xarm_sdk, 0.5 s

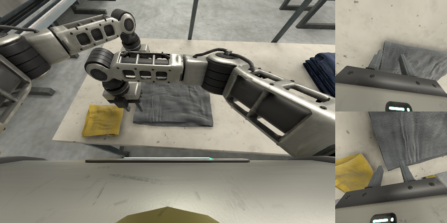R 330 134 871, -1 -12 -99, -6 -99 12, 46. L 538 122 871, -1 -12 -99, -5 -99 12, 46. Base. Head 0 62. Camera 104 0 1266, 47 0 -88, 0 -100 0
right.set_servo_cartesian([329.8, 134.1, 870.8, 173.2, 0.2, -3.3])
right.set_gripper_position(355)
left.set_servo_cartesian([538.3, 121.5, 870.6, 173.2, 0.3, -3.1])
left.set_gripper_position(359)
base.move(0.0, 0.0, 0.0)
head.move(-0.1, 62.0)

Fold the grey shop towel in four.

right.set_servo_cartesian([329.9, 133.2, 843.2, 173.2, 0.2, -3.3])
left.set_servo_cartesian([538.1, 120.8, 841.9, 173.2, 0.3, -3.2])
base.move(-0.2, 0.0, 0.0)
